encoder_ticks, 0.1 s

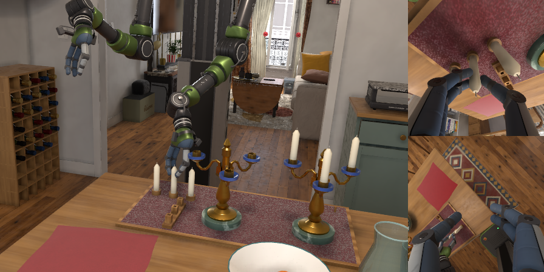R joints 21 5 117 40 -86 115, 539 -320 417, 34 -7 -94, -64 -75 -17, 51, tips 0 -35 145, 12 33 146, -12 33 146. L joints -31 14 51 -56 -53 -64, 545 31 103, 30 -12 -95, 65 75 11, 11, tips 0 14 145, 12 -14 147, -12 -14 147. Torso joints 841. Base. Camera 1792 324 632, -94 -15 -30, -18 98 6
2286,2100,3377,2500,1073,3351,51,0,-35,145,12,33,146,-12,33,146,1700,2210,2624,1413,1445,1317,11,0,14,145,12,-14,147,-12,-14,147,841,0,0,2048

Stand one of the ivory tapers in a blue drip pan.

2286,2099,3378,2500,1072,3351,51,0,-35,145,12,33,146,-12,33,146,1700,2189,2691,1439,1419,1271,0,0,-4,136,12,1,140,-12,1,140,841,0,0,2048
